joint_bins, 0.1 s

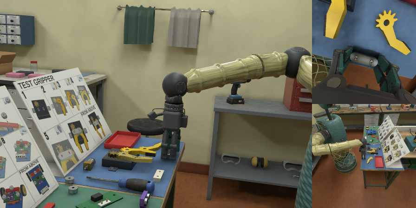R joints 111 31 72 109 105 79 34, 679 -22 23, 1 0 -100, 62 -78 1, 70. Torso joints 488. Base. Camera -104 725 428, 74 -63 -22, -64 -77 6

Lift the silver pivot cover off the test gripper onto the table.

128 128 128 128 127 127 128 146 128 128 128 128
